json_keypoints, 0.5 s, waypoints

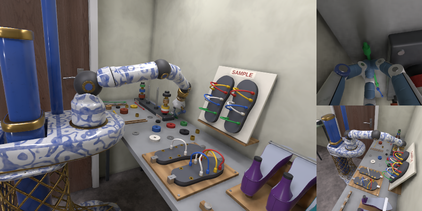R 683 206 20, 8 40 -91, -77 60 20, 0, tips 0 -4 145, 5 4 146, -5 4 146. Base. Camera -59 -765 451, 50 82 -29, 86 -49 9
{"arm": {"points": [673.8, 158.2, 129.9, 691.1, 200.3, 18.5, 675.7, 212.4, 22.4], "thumb": [0.0, -4.1, 145.4], "index": [4.6, 4.1, 145.7], "middle": [-5.1, 3.9, 145.8]}, "base": [0.0, 0.0, 0.000]}

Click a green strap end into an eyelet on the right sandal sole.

{"arm": {"points": [671.9, 152.1, 127.0, 707.6, 177.7, 10.8, 658.2, 217.2, 22.1], "thumb": [0.0, 25.5, 122.6], "index": [-29.2, -16.9, 109.9], "middle": [29.7, -17.0, 110.1]}, "base": [0.0, -0.1, 0.000]}
